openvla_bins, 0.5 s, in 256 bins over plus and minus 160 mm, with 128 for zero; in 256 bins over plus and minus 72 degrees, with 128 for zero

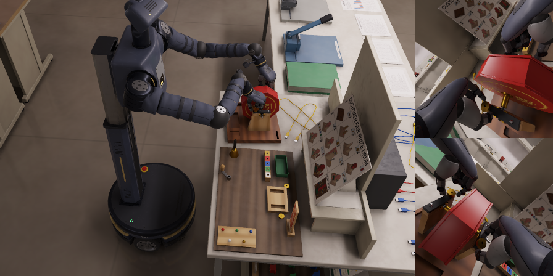R 244 -146 2018, -2 70 72, 100 -4 7, 16, tips 16 25 124, 15 67 126, 7 45 63, -10 42 56, -22 41 51. L 305 -255 2121, -3 68 73, -79 -47 40, 17, tips 16 -25 124, 15 -68 126, 7 -45 63, -10 -42 56, -22 -41 51. Base. Camera 1535, 2 -69 -73

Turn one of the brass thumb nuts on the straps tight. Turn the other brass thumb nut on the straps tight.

127 127 128 129 71 68 43 128 128 128 128 128 128 128 127 133 128 126 133 128 126 133 128 127 128 130 72 68 43 127 129 128 128 128 128 127 129 132 128 129 132 129 129 133 128 128 128
